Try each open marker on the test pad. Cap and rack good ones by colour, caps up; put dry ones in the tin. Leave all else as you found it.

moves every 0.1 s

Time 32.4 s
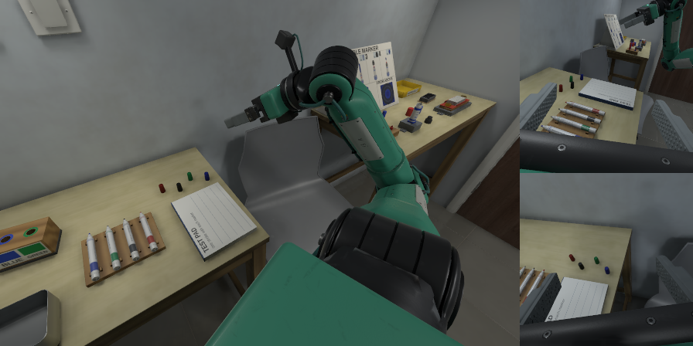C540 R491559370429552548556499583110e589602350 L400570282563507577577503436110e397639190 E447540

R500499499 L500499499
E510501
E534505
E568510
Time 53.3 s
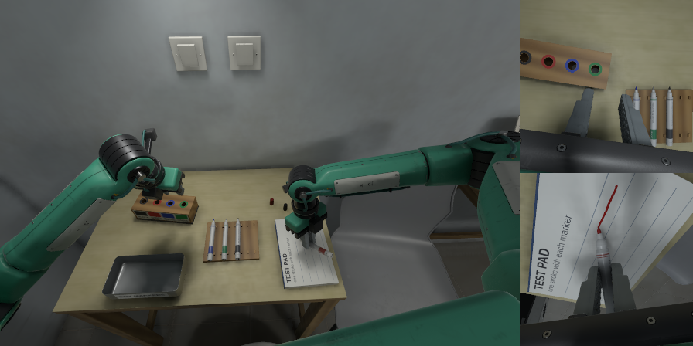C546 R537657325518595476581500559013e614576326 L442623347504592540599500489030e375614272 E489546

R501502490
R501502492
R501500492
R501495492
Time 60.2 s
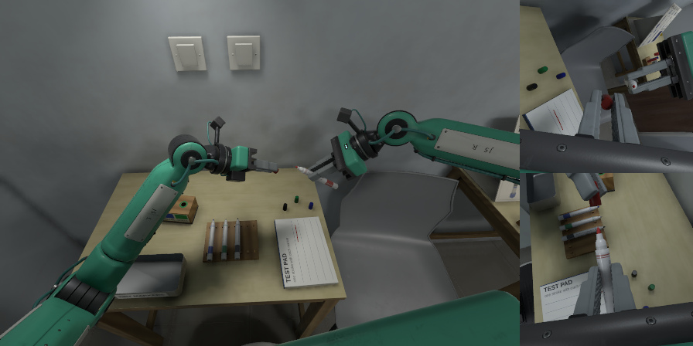C546 R533609349429570505507500600013e647564293 L509604351586544526551429451013e409631280 E489546

L498466488499500483500
L498478491499500489500
L499492496
hold
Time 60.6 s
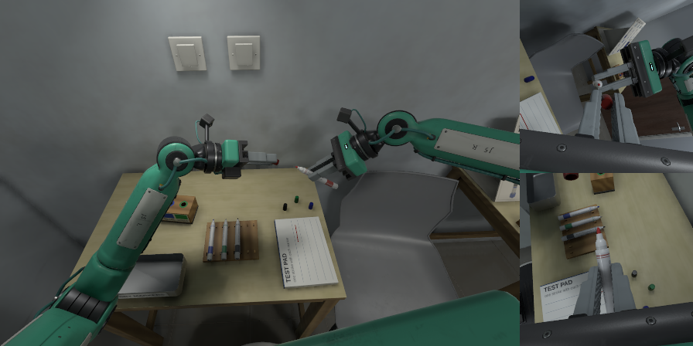C546 R533609350429570505507500600013e647564293 L509594348592529526539421452013e410634277 E489546

hold
L499499499
hold
L498499498
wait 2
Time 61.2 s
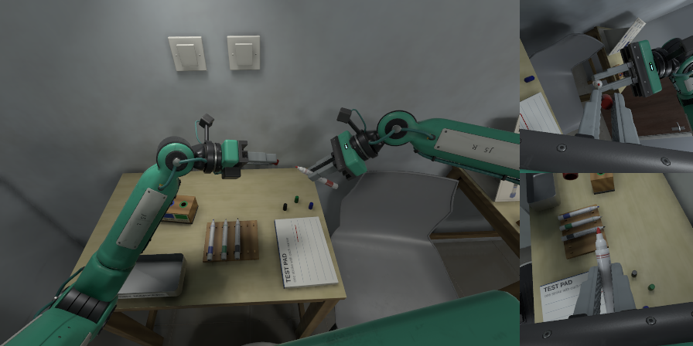C546 R533609350429570505507500600013e647564293 L509594348592530526539421452013e409634277 E489546

L499498499
hold
hold
L510505503501500502500
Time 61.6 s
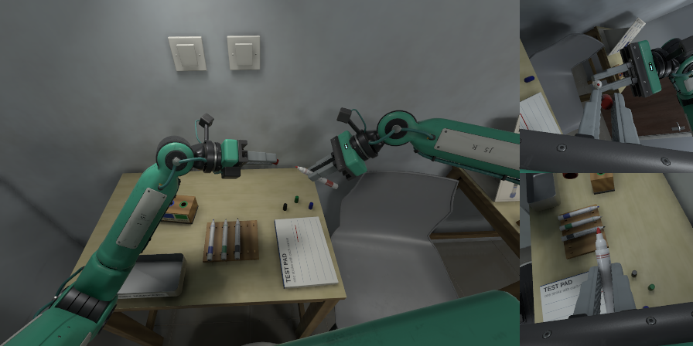C546 R533609350429570505507500600013e647564293 L509594348592530526539421452013e409634277 E488546

L520510507501500504500
L523511507501499504500
L520510505501499504500
L515509502
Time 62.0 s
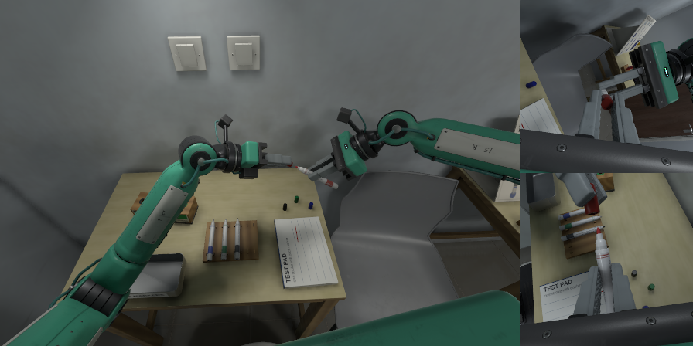C546 R533609349429570505507500600013e646564293 L518600351590535527544425451013e415633281 E489546

L511507500
L511506498
L511506498
L510505498
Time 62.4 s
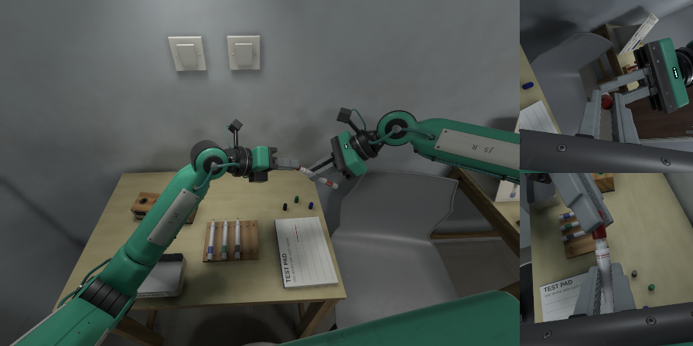C546 R533609349429570505507500600013e647564293 L524603351590535527544425452013e418634281 E489546

L508504498
L507504498
L507504498
L508505498
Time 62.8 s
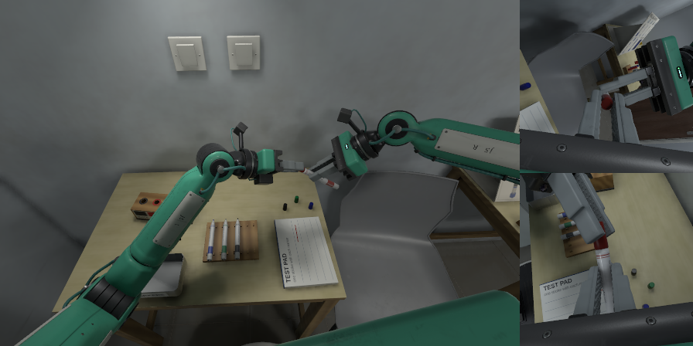C546 R534609350430571505507500600013e647564292 L526604351590535528544425451013e420635281 E489546

L510505498
L509505497
hold
hold
hold
